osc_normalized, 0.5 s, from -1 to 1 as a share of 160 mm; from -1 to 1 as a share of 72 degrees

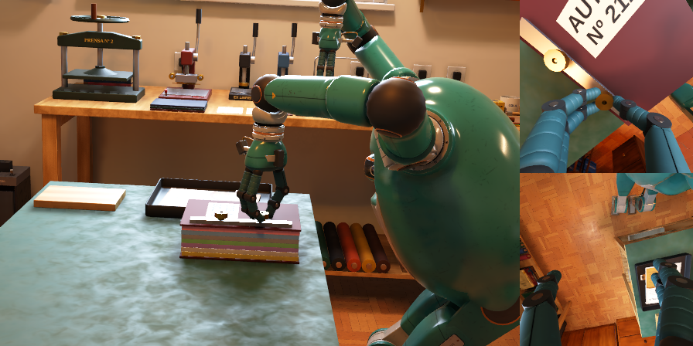R 308 -226 281, 0 0 -100, 0 100 0, 126, tips 0 -75 146, 12 74 147, -12 74 147. L 346 360 98, 1 0 -100, -62 -79 -1, 14, tips 0 16 144, 12 -16 146, -12 -16 146. Base. Camera 79 1731 538, 19 -95 -25, -98 -21 5

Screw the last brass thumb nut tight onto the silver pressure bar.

[0.000, 0.000, 0.000, 0.000, 0.000, 0.000, -1.00, 0.000, 0.000, 0.000, 0.000, 0.000, 0.000, 0.000, 0.000, 0.000, -0.003, 0.017, 0.002, 0.000, 0.003, -0.815, 1.00, 0.000, -0.018, -0.006, 0.000, 0.016, 0.001, 0.000, 0.018, -0.003, 0.000, 0.000, 0.000]
